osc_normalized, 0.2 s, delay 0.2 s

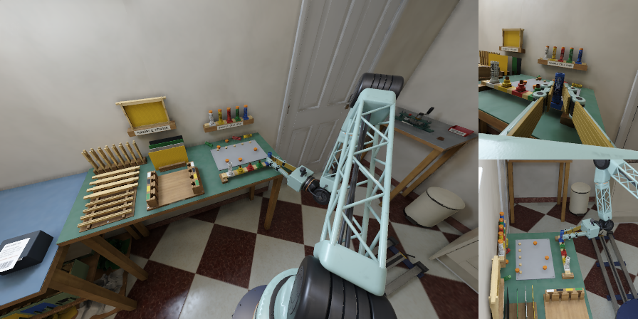R 674 -278 66, 94 35 3, 35 -94 0, 23. Camera 57 179 711, 70 -28 -66, -37 -93 0

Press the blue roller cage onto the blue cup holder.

[0.001, 0.001, 0.019, 0.000, 0.000, 0.000, 0.86]
